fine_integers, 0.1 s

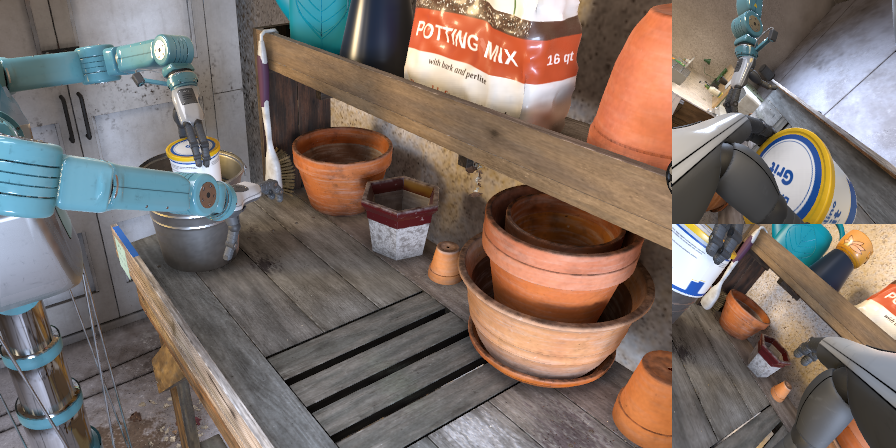R 410 -357 342, 30 15 -94, 84 42 34, 96, tips 15 -33 110, 21 126 110, 4 126 112. L 411 -65 395, 1 2 -100, 8 100 2, 96, tips 15 16 121, 21 -113 119, 4 -108 125. Camera -5 -1281 915, 47 73 -49, 84 -55 -1
40976,-35723,34212,15405,24903,4346,9600,1536,-3294,10958,2147,12619,11007,402,12601,11214,41101,-6544,39533,1264,31289,316,9600,1466,1558,12090,2133,-11279,11912,423,-10788,12466

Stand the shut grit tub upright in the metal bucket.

40955,-35736,34236,15406,24900,4337,9600,1494,-3346,10924,2133,12545,11072,407,12619,11207,42856,-1135,40033,2490,31196,445,9593,1349,313,12398,2102,-10269,12305,477,-9617,12634
